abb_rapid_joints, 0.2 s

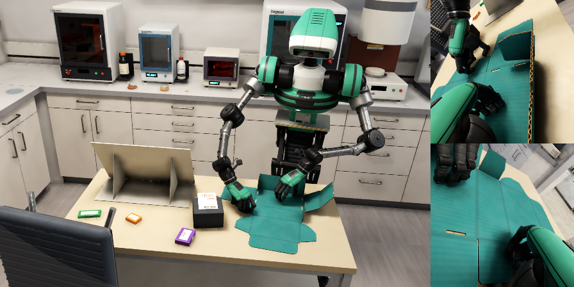R joints 52 27 -52 44 93 -57 -70, 589 -191 838, 2 6 -100, 43 90 6, 28, tips 16 17 107, 16 77 107, 6 44 74, -10 40 66, -22 39 59. L joints 37 26 -59 94 44 -55 -3, 448 -21 857, 0 0 -100, -56 83 0, 64, tips 15 -7 124, 21 -88 125, 4 -85 124, -13 -88 121, -27 -89 109. Torso joints 352. Base. Camera 1912 16 1818, -87 -22 -45, -26 96 3
T_ROB_R: MoveAbsJ [52.5,26.8,-51.8,44.2,92.7,-57.5,-70.2], vmax, fine, tool0;
T_ROB_R: g_MoveTo 28.4;
T_ROB_R: Set_thumb [15.7,16.8,106.6];
T_ROB_R: Set_index [16.1,76.9,107.4];
T_ROB_R: Set_middle [6.0,43.5,74.4];
T_ROB_R: Set_ring [-9.6,40.5,66.2];
T_ROB_R: Set_little [-21.7,39.5,59.2];
T_ROB_L: MoveAbsJ [37.2,25.6,-59.2,93.5,44.4,-55.2,-3.1], vmax, fine, tool0;
T_ROB_L: g_MoveTo 64.4;
T_ROB_L: Set_thumb [15.0,-6.9,124.0];
T_ROB_L: Set_index [21.0,-87.7,124.8];
T_ROB_L: Set_middle [4.1,-84.8,124.4];
T_ROB_L: Set_ring [-12.9,-87.8,121.4];
T_ROB_L: Set_little [-27.4,-89.5,109.1];
Set_torso [351.8];
Set_base [0.0,0.0,0.0];

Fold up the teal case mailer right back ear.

T_ROB_R: MoveAbsJ [52.7,25.9,-52.0,43.6,92.3,-57.3,-69.9], vmax, fine, tool0;
T_ROB_R: g_MoveTo 28.5;
T_ROB_R: Set_thumb [15.7,16.5,106.4];
T_ROB_R: Set_index [16.0,77.1,107.5];
T_ROB_R: Set_middle [5.8,42.9,73.9];
T_ROB_R: Set_ring [-9.6,40.6,66.3];
T_ROB_R: Set_little [-21.5,39.4,58.8];
T_ROB_L: MoveAbsJ [36.4,25.3,-60.0,91.2,44.4,-54.1,-4.2], vmax, fine, tool0;
T_ROB_L: g_MoveTo 63.7;
T_ROB_L: Set_thumb [15.1,-9.0,124.7];
T_ROB_L: Set_index [21.0,-85.7,125.4];
T_ROB_L: Set_middle [4.1,-86.9,125.6];
T_ROB_L: Set_ring [-12.9,-87.9,121.4];
T_ROB_L: Set_little [-27.3,-89.4,108.7];
